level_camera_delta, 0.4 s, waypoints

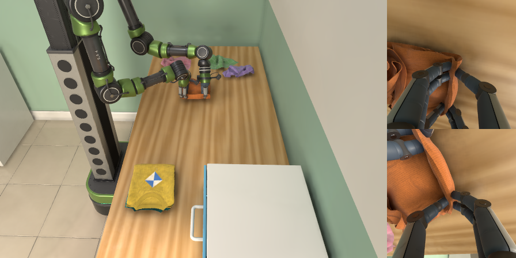R -58 961 1331, 1 99 13, -30 12 -95, 3, tips 0 -13 146, 12 7 147, -12 7 147. L 51 960 1333, 1 99 13, 4 13 -99, 3, tips 0 13 146, 12 -7 148, -12 -8 147. Base. Camera 1765, -1 67 74, 100 1 0

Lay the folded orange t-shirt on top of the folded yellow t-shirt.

R500482503497502500497t500525487i500480490m500479489 L500483502496497500497t500474487i500520490m500518491 B500500500
